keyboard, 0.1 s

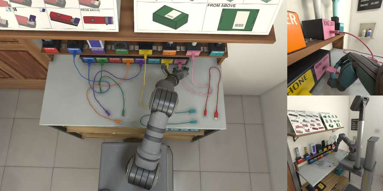R 193 1117 497, -1 69 72, 100 -4 6, 7, tips 15 25 91, 15 50 92, 5 38 53. Base. Camera 1145, 0 96 29, 100 0 0

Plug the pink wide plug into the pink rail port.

> d1 w1 x7
